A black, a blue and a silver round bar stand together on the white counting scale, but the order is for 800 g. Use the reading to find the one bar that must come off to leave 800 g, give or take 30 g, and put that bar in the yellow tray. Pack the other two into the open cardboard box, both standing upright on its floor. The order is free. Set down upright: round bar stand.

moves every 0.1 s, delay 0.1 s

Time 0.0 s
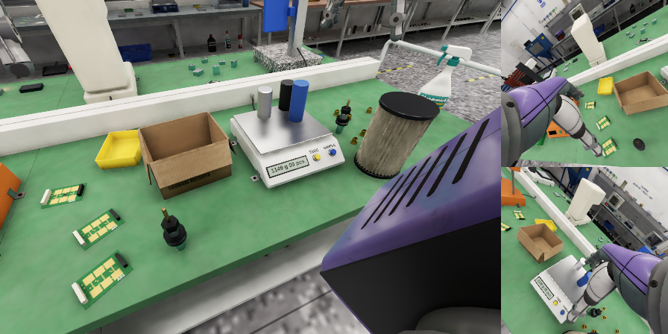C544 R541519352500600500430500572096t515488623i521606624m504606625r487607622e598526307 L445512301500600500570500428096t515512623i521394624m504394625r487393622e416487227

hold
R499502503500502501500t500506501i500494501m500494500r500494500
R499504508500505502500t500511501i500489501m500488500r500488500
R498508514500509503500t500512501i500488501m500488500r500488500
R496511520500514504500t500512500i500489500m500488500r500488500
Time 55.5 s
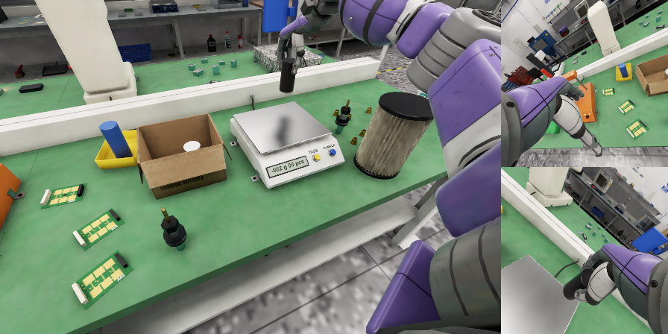C544 R524556412500600500443500582035t515523624i523572626m504574626r488566622e569523328 L417513269500600500570500428096t515512623i521394624m504394625r487393622e398497193

R467495475500502500500e505500497
R459494469500503500500e502497497
R455495465500503500500e499496500
R452494464500503500500
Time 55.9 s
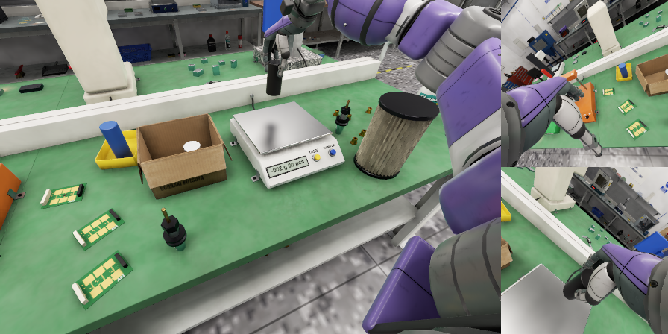C544 R509554401500600500446500584035t515523624i523572626m504574626r488566622e571522327 L417513269500600500570500428096t515512623i521394624m504394625r487393622e398497193

R452495464499503500500
R452497464499503500500
R452498464500503501500
R454499465500504501500t504539484i497474492m500483494e479493506
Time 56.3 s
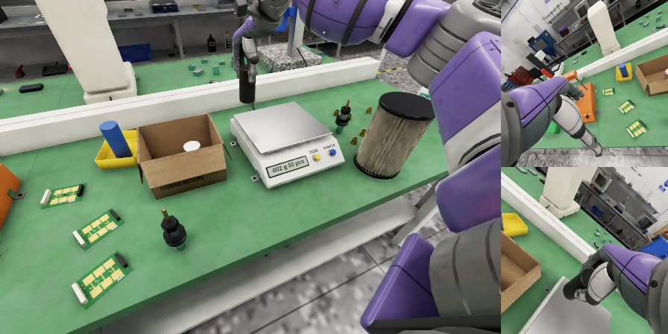C544 R492553388501600500449500586035t516523624i523572626m504574626r488566622e567521328 L417513269500600500570500428096t515512623i521394624m504394625r487393622e398497193

R452500464500504500500
R453502465499504500500
R451503463499503500500
R454504465500503500500e463492505
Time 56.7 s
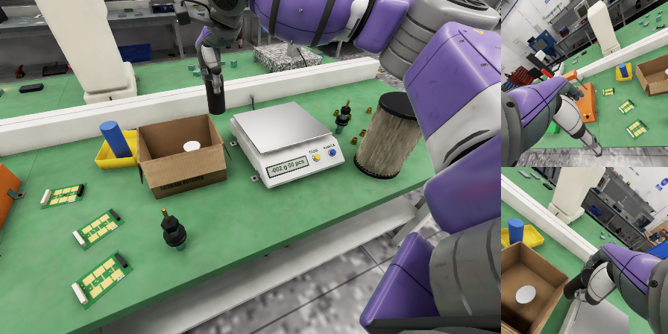C544 R473553373500600500454500589035t516523624i521572626m503573626r488566622e556519331 L417513269500600500570500428096t515512623i521394624m504394625r487393622e398497193

R454505465500503500500
R457505467
R461505471500502500500
R472503479
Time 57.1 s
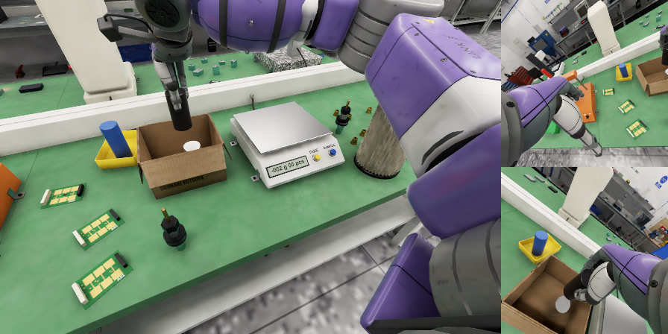C544 R452556357500600500458500591035t516523624i521572626m503573626r488566622e536516333 L417513269500600500570500428096t515512623i521394624m504394625r487393622e398497193

R482502486
R492500494
Rt502539484
hold
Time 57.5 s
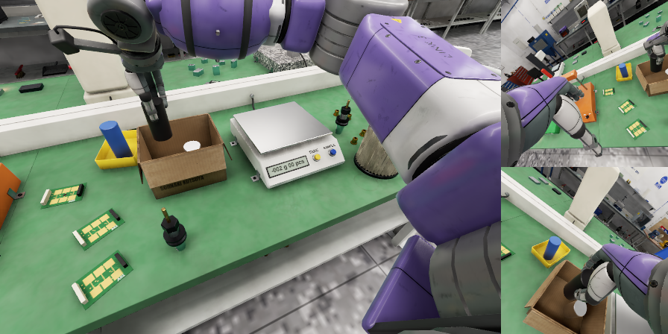C544 R446557352500600500459500591035t516523624i521572626m503573626r488566622e531516333 L417513269500600500570500428096t515512623i521394624m504394625r487393622e398497193

hold
R500504500
R500510500e501501501
R501522500500501500500e502507501
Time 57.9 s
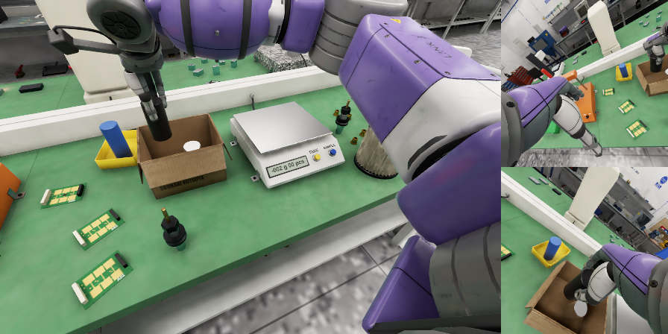C544 R445557352500600500459500591035t515523624i521572626m503573626r488566622e531517333 L417513269500600500570500428096t515512623i521394624m504394625r487393622e398497193

R501531500e503513502
R501541500e501517502
R501546501t502539484m502483493e502520502
R500545501e500519501
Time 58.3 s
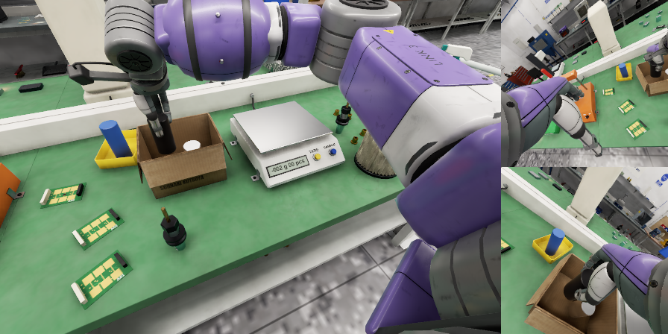C544 R446569352500600500460500591035t515523624i521572626m503573626r488566622e532521333 L417512269500600500570500428096t515512623i521394624m504394625r487393622e398497193

R500540500e500518501
R499529500500500501500e499512500
R501521500
R500510500
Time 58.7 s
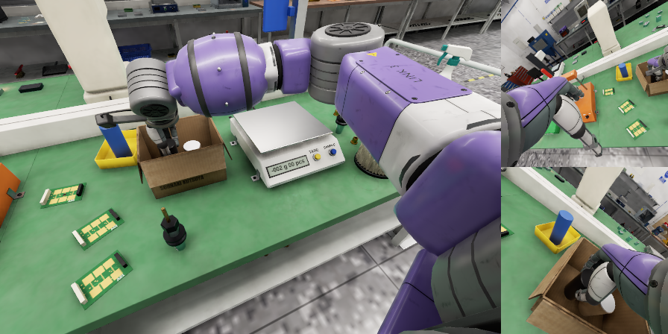C544 R446586353500600500460500591035t514523624i521572626m504574626r488566622e531528334 L417512269500600500570500428096t515512623i521394624m504394625r487393622e398497193

R500507499
R500503500
hold
hold
R500500500500500500500
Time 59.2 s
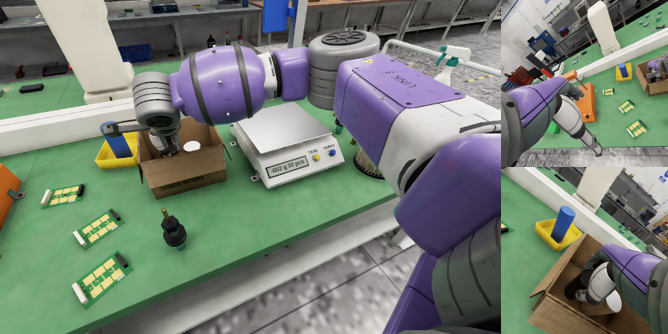C544 R445589353499600500460499592035t514523624i521572626m504574625r488566622e531530334 L417513269500600500570500428096t515512623i521394624m504394625r487393622e398497193

hold
hold
R500500500
R500499500
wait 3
R500500500t503528491i499481495m501487496
Rt501509498i500494499m500496499
Rt500499500i500501500m500501500r500501500
Rt500499500i500502500m500502500r500502500
Rt500499500i500502500m500502500r500503500
Rt500499500i500502500m500502500r500503500
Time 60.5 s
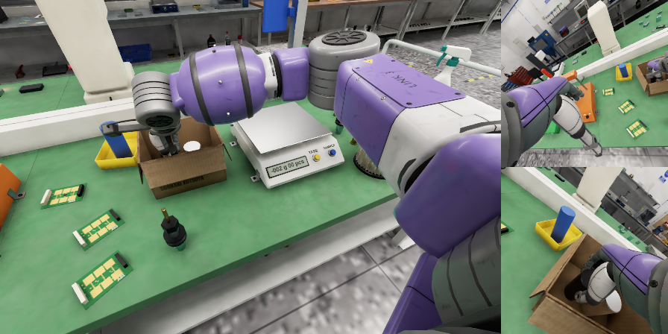C544 R445589353499600500460500592040t514520624i521574626m503575625r488567622e531530334 L417513269500600500570500428096t515512623i521394624m504394625r487393622e398497193

Rt500493500i500505500m500506500r500508500
Rt501489500i500510500m500510500r500513500
Rt501492500i500507500m501507500r500513500
Rm501502500
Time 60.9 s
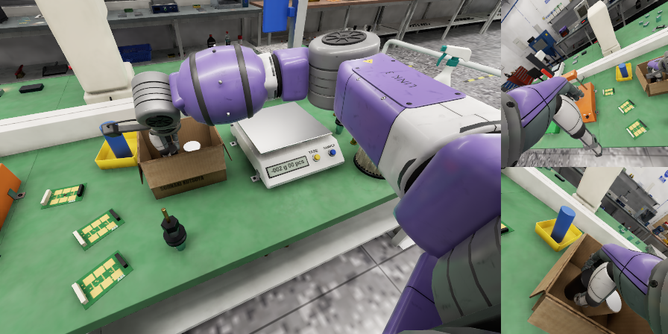C544 R445589353499600500460500592052t514514624i521580626m503582626r488575622e531530334 L417513269500600500570500428096t515512623i521394624m504394625r487393622e398497193

R500499500m500498499
R500493500i500499499
R500484500m500499500
R500471500t500501500
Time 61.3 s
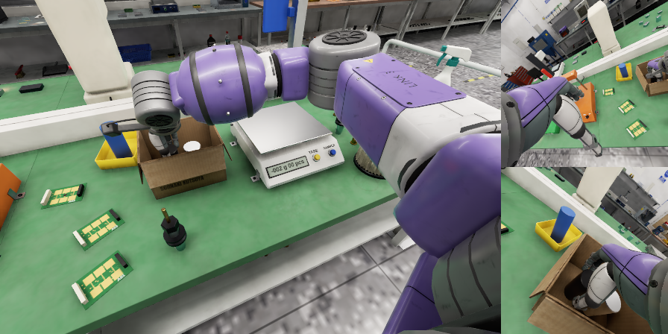C544 R445587353499600500460499592058t515510624i521583625m504583625r488583622e532529334 L417513269500600500570500428096t515512623i521394624m504394625r487393622e398497193

R501459500
R500449500e503477499
R502445499e501473498
R510448497e509475499
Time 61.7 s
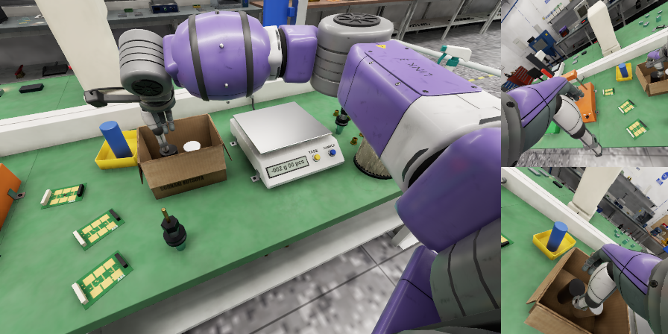C544 R446573353499600500460499592057t515511624i521582625m504583625r488583622e532523334 L417513269500600500570500428096t515512623i521394624m504394625r487393622e398497193

R521455494
R532469491
R536481490
R531491492
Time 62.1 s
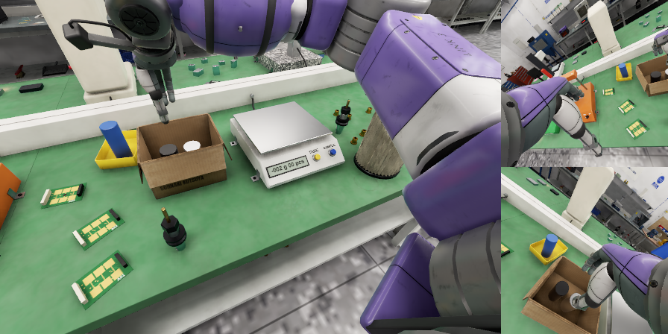C544 R453554351499600500460499591057t515511624i521582625m504583625r488583622e539515333 L417512269500600500570500428096t515512623i521394624m504394625r487393622e398497193

R520496495
R509499498
hold
hold
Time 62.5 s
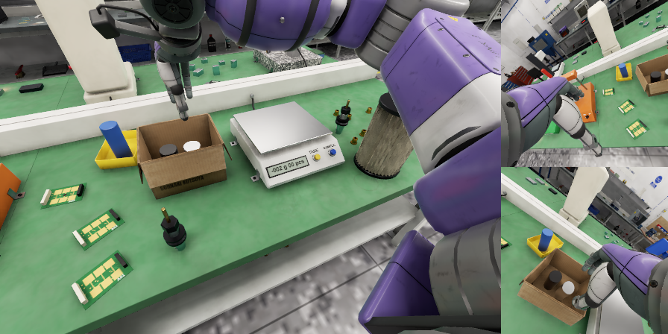C544 R463551348499600500460499592057t515511624i521582625m504583625r488583622e548515332 L417512269500600500570500428096t515512623i521394624m504394625r487393622e398497193

hold
hold
hold
hold
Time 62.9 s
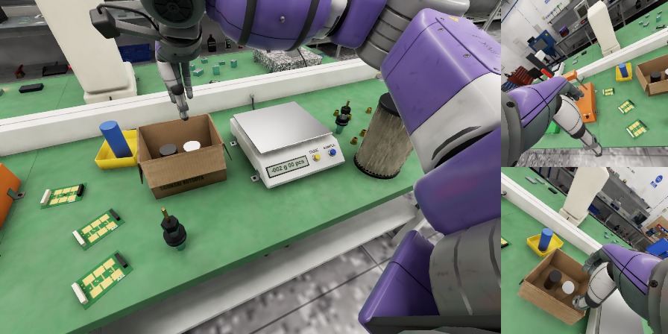C544 R463551348499600500460500592057t515511624i521582625m504583625r488583622e548515332 L417513269500600500570500428096t515512623i521394624m504394625r487393622e398497193

hold
hold
hold
hold
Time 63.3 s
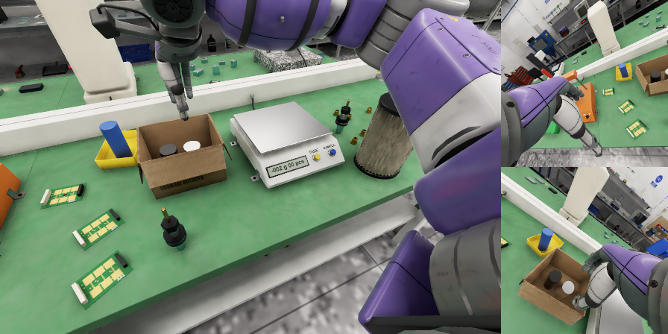C544 R463551348499600500460500592057t515511624i521582625m504583625r488583622e548515332 L417513269500600500570500428096t515512623i521394624m504394625r487393622e398497193

done
